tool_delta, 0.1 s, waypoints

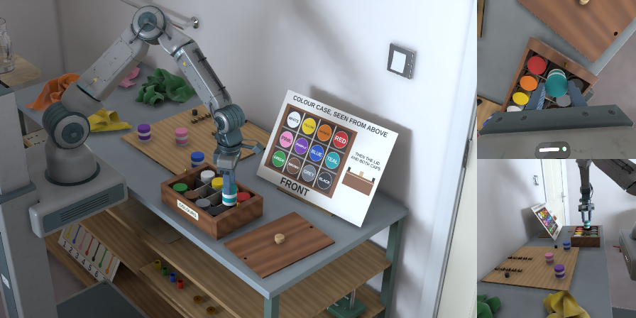R -25 1200 1786, 0 100 0, -22 0 -98, 43. Base. Camera 2108, 0 53 85, 100 0 0

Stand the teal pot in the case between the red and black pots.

R501500546500501500495 B500500500
